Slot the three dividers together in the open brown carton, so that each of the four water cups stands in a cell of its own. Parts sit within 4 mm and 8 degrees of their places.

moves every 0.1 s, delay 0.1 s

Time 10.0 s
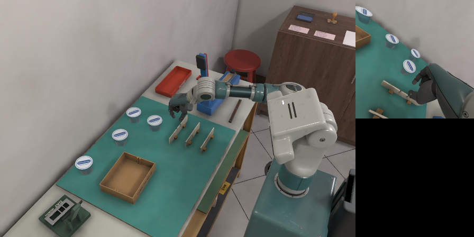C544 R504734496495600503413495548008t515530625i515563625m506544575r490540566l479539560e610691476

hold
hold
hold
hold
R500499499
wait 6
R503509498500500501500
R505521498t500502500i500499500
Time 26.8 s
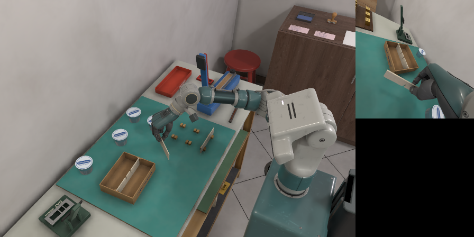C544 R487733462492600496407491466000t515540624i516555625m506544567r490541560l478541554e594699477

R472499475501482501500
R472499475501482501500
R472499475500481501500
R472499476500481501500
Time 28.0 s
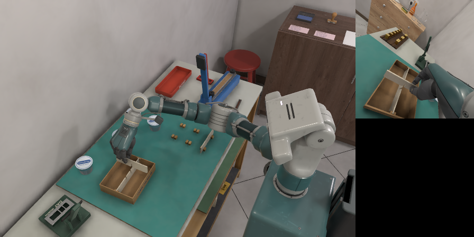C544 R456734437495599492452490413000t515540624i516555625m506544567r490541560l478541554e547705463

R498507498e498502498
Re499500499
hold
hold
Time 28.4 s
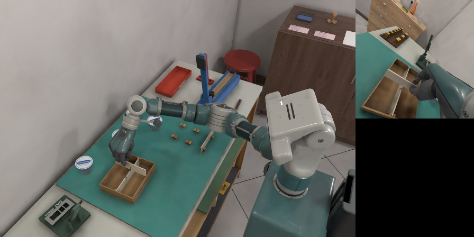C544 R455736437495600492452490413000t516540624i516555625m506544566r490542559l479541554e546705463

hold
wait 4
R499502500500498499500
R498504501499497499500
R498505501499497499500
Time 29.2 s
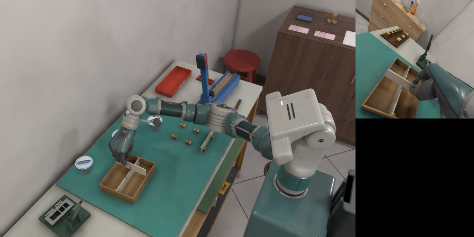C544 R455737437495600491454490412000t516540624i516555625m506544566r490542559l479541554e545705462

R499504501500497498500
R499503500
R499503499
R500503498
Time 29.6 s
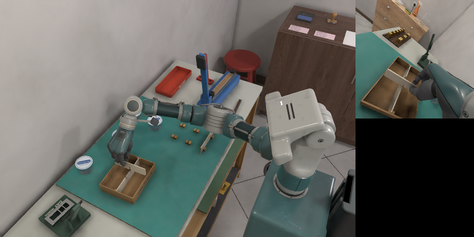C544 R454739438498600491456490411000t516540624i516555625m506544566r490542559l479541554e543705461

R500503497
R500503498
R501504498
R501505499
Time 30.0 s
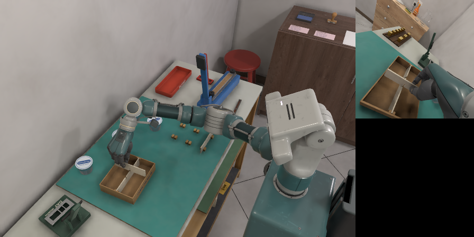C544 R454740437498600491456491411000t516540624i516555625m506544566r490542559l479541554e542705460

R501505499
hold
R500500498
hold
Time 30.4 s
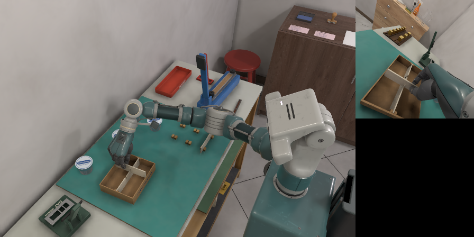C544 R454742437498600491456491411000t516540624i516555625m506544566r490542559l479541554e543706460

Rt500504499i501495498
hold
hold
hold
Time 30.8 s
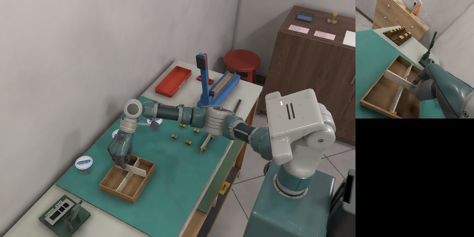C544 R454742437498600491456491411000t515540624i517554625m506544566r490542559l479541554e543706460

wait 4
R501500499500501500500
R501501499
R501501499500502500500
R501501499500502500500
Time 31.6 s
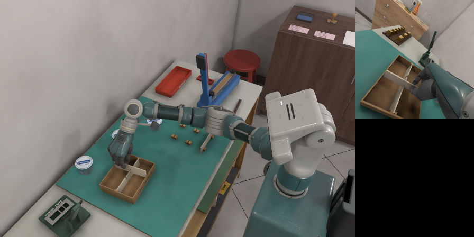C544 R454742437497600491455490411000t515540624i517554625m506544566r490542559l479541554e543706460

R501502500500502500500
R501504500
R501508499t501506498i500496499
R501511498t501504499i500497499
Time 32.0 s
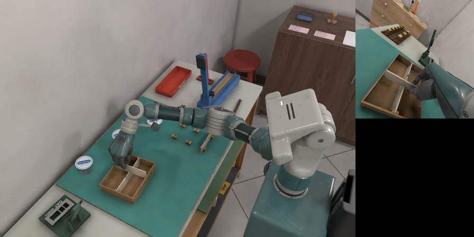C544 R454744438497600490453490412000t515540624i517554625m506544566r490542559l479541554e544707460

R500512498t500501500i500499500
R500510499t500499500i501500500
R501506499t500498500i500501500
R501502499t500498500i500502500
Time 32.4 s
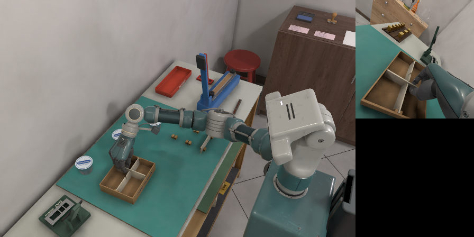C544 R454749438497600490453490412000t515539624i517555625m506544566r490542559l479541554e544709460

Rt500497500i499503500
Rt500495500i499504500
Rm500499503r500500502l500499502
Ri500503500m500500505r500500503l500498503
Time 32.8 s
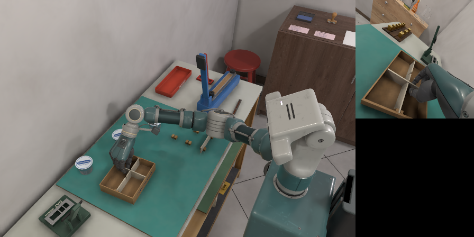C544 R454749438497600490453490412001t515535624i516558625m506544566r490542559l478541554e544710460

Rt500498500i500502500m500500505r500501504
Rm500500505r500500502l501499503
Rm500500502r500500502
R501490499m500500502
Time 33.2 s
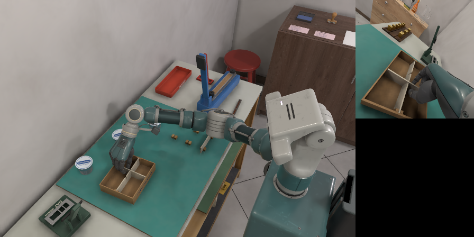C544 R454749438497600490453490412005t515532624i516561625m507543573r490542563l479539557e544710460

R501479499r500499502l500500502
R507473503500503500500
R516475507500507500500t500498500i499502500
R525483512500512500500r500499501
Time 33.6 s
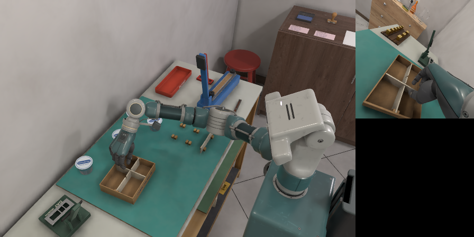C544 R456741439497600491451490414005t515532624i516561625m507543574r490541565l479539560e545707461

R530492514500516500500e542500521
R533498516500518499500i500501500
R534499516500519499500
R534499517501519499500
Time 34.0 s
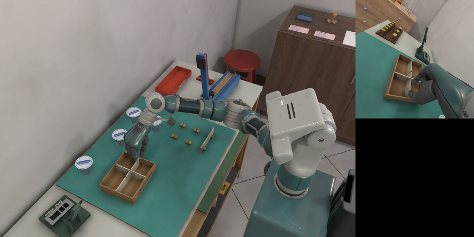C544 R468737445495600492432491427007t515531624i515562625m507543574r490540566l479539560e562707470

R535499517501518500500
R535499517500518500500
R535500517500518499500
R535499517500518499500
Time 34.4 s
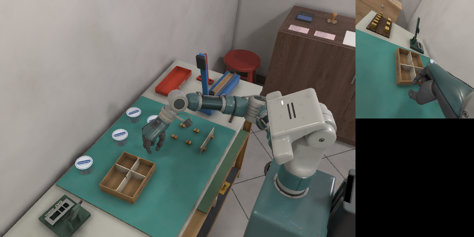C544 R483737453493600494415491448007t515531624i515563625m507543574r490540566l479539560e583705475

R535500517500518499500
R535500517500518499500
R534499518501518500500
R534499518501518500500
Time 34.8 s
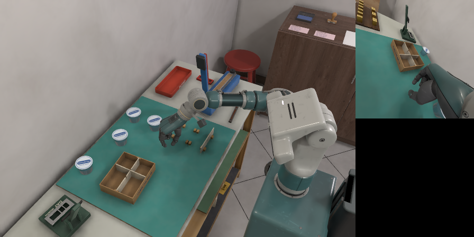C544 R498737461493600496404492473007t515531624i515563625m507543574r490540566l479539560e602698476

R535499517500518499500
R534500517500518499500
R534500517501519499500
R535500517501519499500
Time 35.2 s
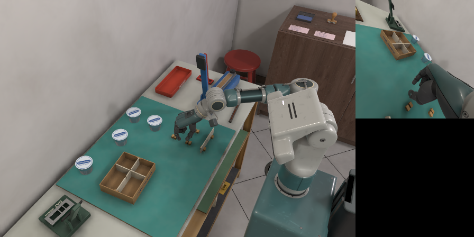C544 R512737469493600499400493499007t515531624i515563625m507543574r490540566l479539560e619684474

R535499517500518499500
R534499517500518500500e526465484
R534499517500518500500e522469483
R533500516501518499500e518472484
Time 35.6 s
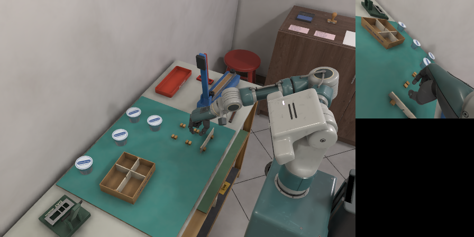C544 R527737477493600501404493526007t515531624i515563625m507543574r490540566l479539560e631668468

R530500515501516499500e515476485
R523500511500512499500
R516499508500509500500
R508499503500505500500
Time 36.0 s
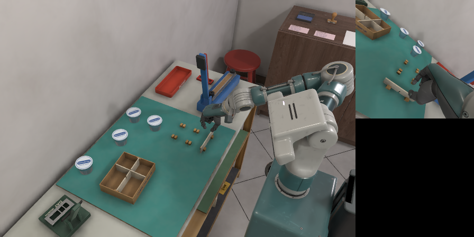C544 R538737483494600503411494545007t515531624i515563625m507543574r490540566l479539560e638659462

hold
R500500499
hold
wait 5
R500508499
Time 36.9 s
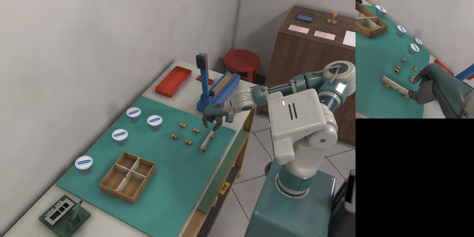C544 R540737484494600503412494548007t515531624i515563625m507543574r490540566l479539560e639657461

R500516499t500502500i500498500
R500522499t500504499i500497499l500500499
R500523499t500502500i500499500l500501500
R500520499501501499500t500502500i500498500
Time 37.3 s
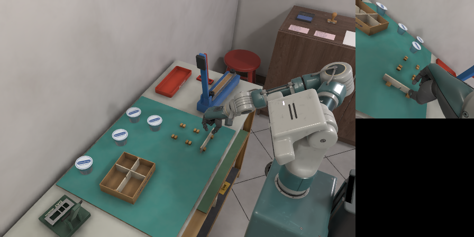C544 R540743484494600503412494548005t515532624i515561625m507543574r490540566l479539560e638660463

R500514499t501504499i501496499m500500497r500500497l500501498
R500506498500500500500t500501500i500499500m499500500r499500500l501500500
Rt500498501i500502501m500500501r500500501
Rm500500502l500499501
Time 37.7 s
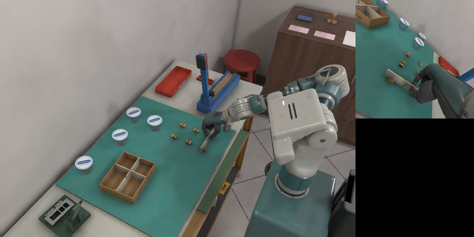C544 R540749484495600503412494548000t515536623i516558624m506543572r490540564l479540558e636663465

Rt500501500i500499500
R500500499t500506500i500495500
hold
Rt500505500i501495500
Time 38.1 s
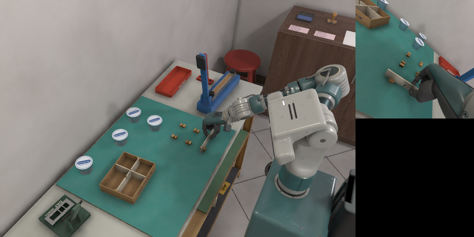C544 R540749484495600503412494548000t515536625i516558626m506543574r490540566l478539559e636663464

Rt500505500i501494500
Rt500501499i501496499
Rt500505498i500494498m500500498r500500498l501500499
Rt501506497i501495497m500500497r500500497l501500497
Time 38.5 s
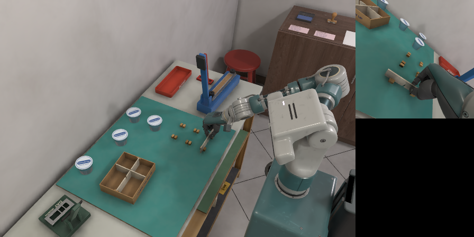C544 R540749484495600503412494548000t515539625i517554626m506543574r490540566l478539559e636663465

Rt501508498i501495498m500500497
Rm500500497r500500497l500500497
Rt500506499m500500497r500500497
Ri501493498m500500497l500501498
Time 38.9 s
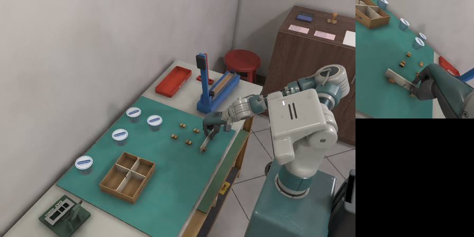C544 R540749484495600503412494548000t515541624i517555626m506543570r490540562l479539556e636663465

hold
Rm500501498r499501498l500501499
hold
R500499499
R500499500
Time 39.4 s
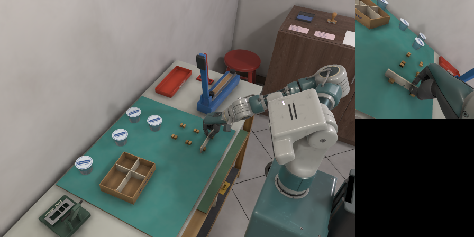C544 R540749484495600503412494548000t515540625i517554626m506544567r490541560l478540554e636663465

hold
hold
hold
R500488499
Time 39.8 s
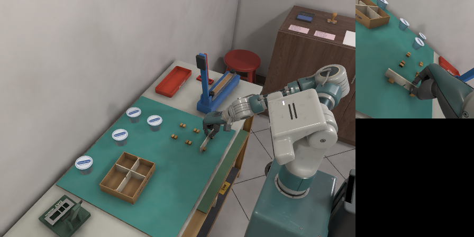C544 R540749484495600503412494548000t515540625i517554626m506544567r490541559l478540554e636663465

R499475498
R495464495500499500500
R489462491500497500500
R481471487500490500500
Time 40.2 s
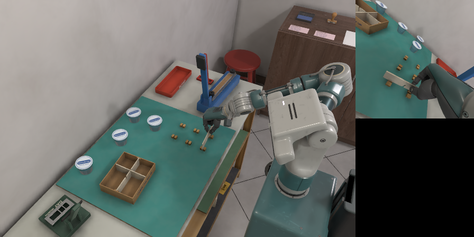C544 R539740484495600503412494548000t515540625i517554626m506544567r490541559l478540554e638660463

R474485482500484501500
R468495479500482501500
R464499477500481501500
R463499476500481501500
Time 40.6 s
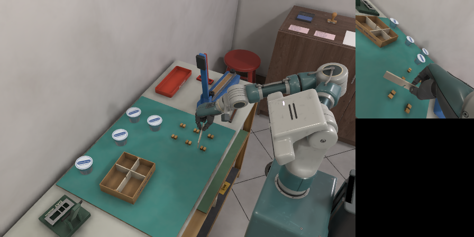C544 R529732477494600502405494530000t515540625i517554626m506544567r490541559l478540554e634664466

R463499475500481501500
R463499476500481501500
R463499476500481501500
R464500475501482501500
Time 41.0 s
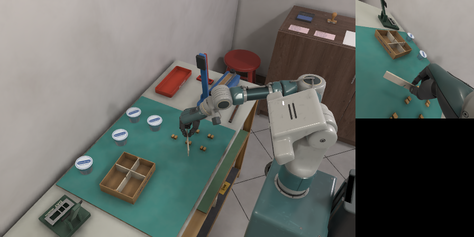C544 R513732467493600500400493502000t515540625i517554626m506544567r490541559l478540554e622681473

R464499475501482501500t502506498i501494498m500500499r500501499e459532507
R464499476500481501500
R464499476500481501500
R464500475500481501500
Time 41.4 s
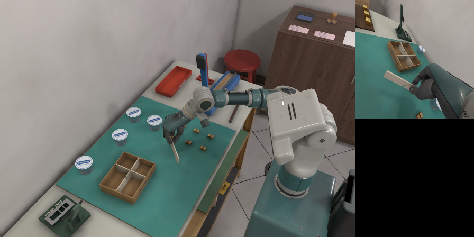C544 R497732458492600498403492475000t516540625i517554626m506545566r490541559l478540554e604696477

R464499476500482501500
R464499476500482501500
R464499476501481501500
R464500475501481501500
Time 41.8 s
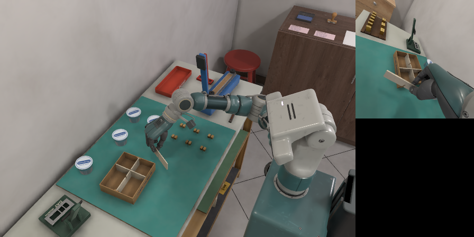C544 R482732448492600495414491450000t516540624i517554626m506544566r490542559l478540554e583705475

R464499476500482501500
R464499476500482501500
R465499476500481500500
R468500478500482500500
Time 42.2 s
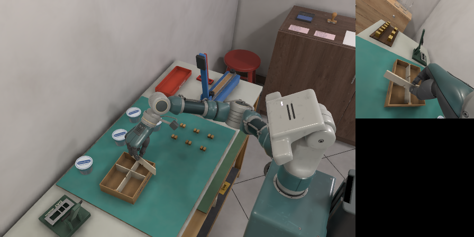C544 R466732438493600494431490429000t516540624i517554626m506544566r490542559l478540554e562708469

R473500481500484501500
R479501486500488501500
R485502489501492501500
R491506493
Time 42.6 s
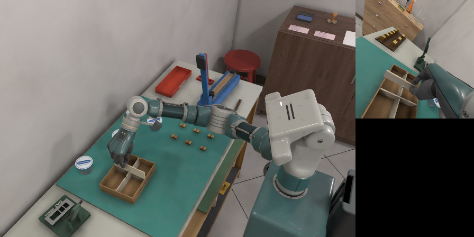C544 R454733431495600492449490414000t516540624i517554626m506544566r490542559l478540554e545707461

R495509495
R498507497500500500500
hold
R501500499
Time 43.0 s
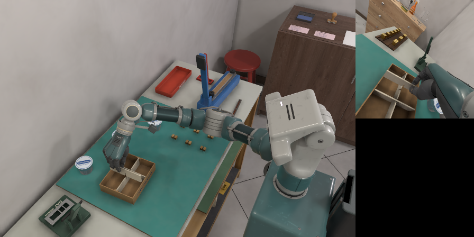C544 R451736429494600492452490413000t516540624i517554626m506544566r490542559l478540554e541707459

hold
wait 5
R500501500
R499503502501500499500
R499505502502500498500
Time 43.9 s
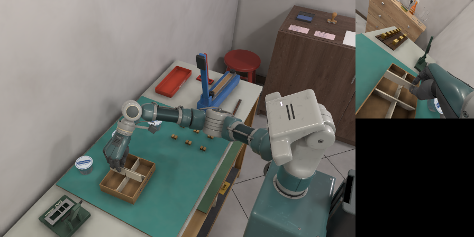C544 R451736429495600492452490413000t516540624i517554626m506544566r490542559l478540554e541707459

R499504501
R500503500
R500503498501500500500
R500503497
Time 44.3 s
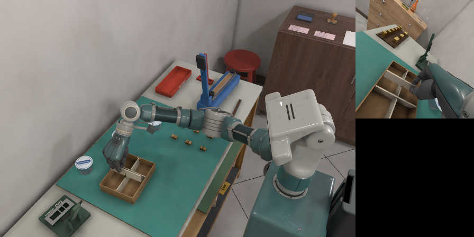C544 R451738430496600494452493413000t516540624i517554626m506544566r490542559l478540554e540707458

R500503497
R500503498
R500504499
R500505499
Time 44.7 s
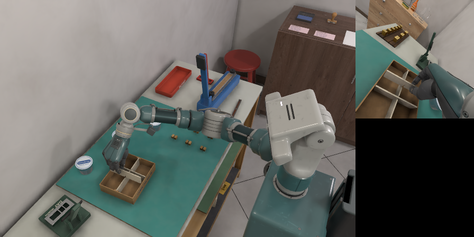C544 R450740430496600494452493412000t516540624i517554626m506544566r490542559l478540554e540708458

R501505498
hold
hold
hold
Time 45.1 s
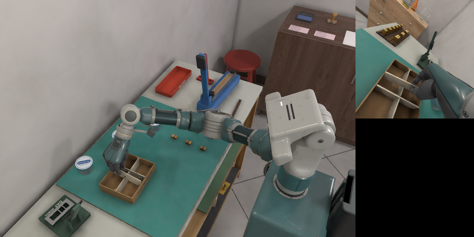C544 R450741430496600494452493412000t516540624i517554626m506544566r490542559l478540554e541708458

hold
hold
R500500499
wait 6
R501491499
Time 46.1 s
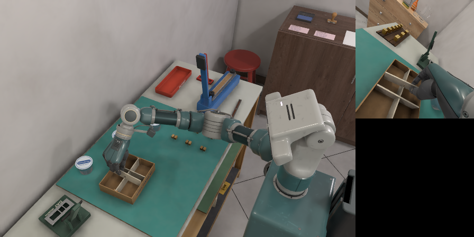C544 R450741430496600494452493412000t516540624i517554626m506544566r490542559l478540554e540708458

R501483499e498490503
R504483498
R507490496
R506495497
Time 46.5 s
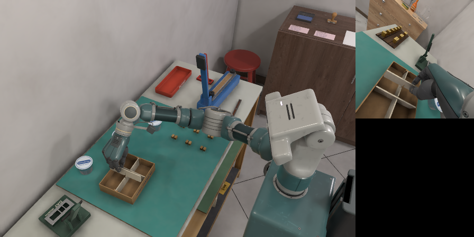C544 R451737430496600495452493412000t516540624i517554626m506544566r490542559l478540554e541706459

hold
hold
hold
R500499498500501500500
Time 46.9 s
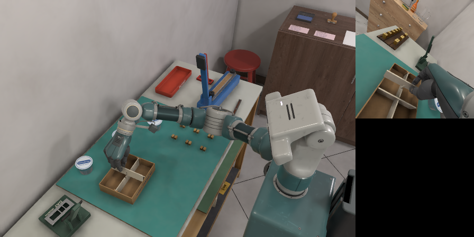C544 R452735429496600494452493413000t516540624i517554626m506544566r490542559l478540554e542706460

hold
R501500499500500500500
R501500499
hold
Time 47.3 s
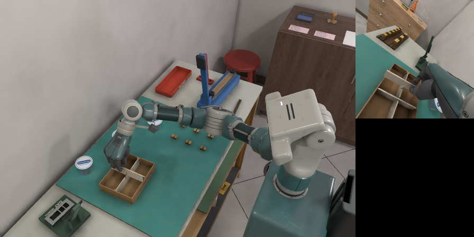C544 R452735429496600494452493413000t516540624i517554626m506544566r490542559l478540554e542706460

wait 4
R498502500500500499500
R496504501499500499500
R496505501
R497504501
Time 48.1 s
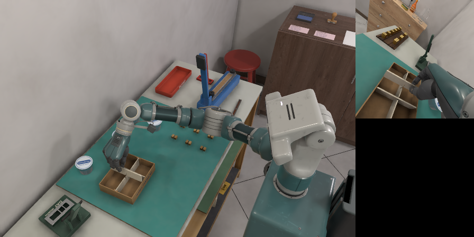C544 R451737430497600493452493413000t516540624i517554626m506544566r490542559l478540554e541706459

R498504500500500500500
R499503498
R500503497
R500503498
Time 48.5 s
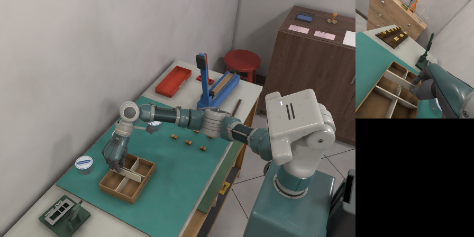C544 R450738430497600493452493413000t516540624i517554626m506544566r490542559l478540554e540706458

R500503498
R500504499
R501505499
R501505499
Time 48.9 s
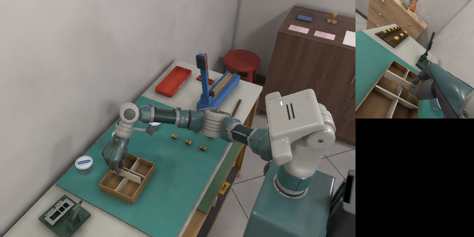C544 R450740430497600493452493413000t516540624i517554626m506544566r490542559l478540554e540707458

hold
hold
hold
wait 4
R500509498
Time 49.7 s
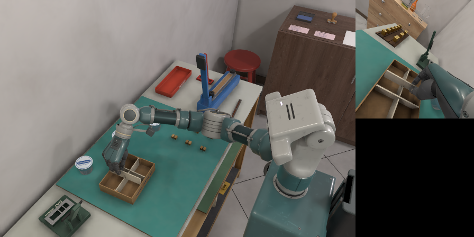C544 R450741430497600493452493413000t516540624i517554626m506544566r490542559l478540554e540708457

R500518498t500504499i500496499
R501519498t500501500i500498500
R501512499t500499500i500501500
R501506499500500500500t500499500
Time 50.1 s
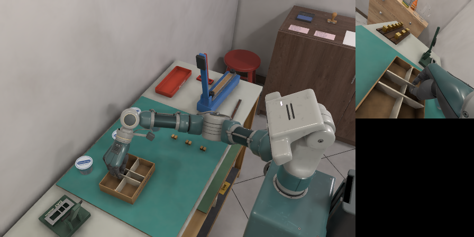C544 R450747430498600493452493413000t515539625i516555626m506544566r490542559l478540554e540710456

Rt500498499i500502499
Rt501498500i500503500
Rt500495500i499506500m500500501r500500501l500500501
Ri499504500m500499503r500498503l500500502
